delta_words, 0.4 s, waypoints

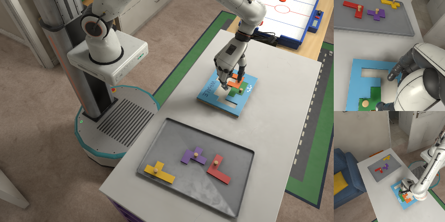R 301 766 707, 25 97 -7, -82 17 -54, 35, tips 21 28 176, 21 106 178, 9 62 105, -14 56 92, -31 56 84. Base. Camera 856, 0 82 58, 100 0 0

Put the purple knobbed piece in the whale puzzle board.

R left 76 up 2 near 91 tipaway 19 ccw 14 tipright 14 close 1t500500500i500500500m500501500r500500500l501500500 B500500500
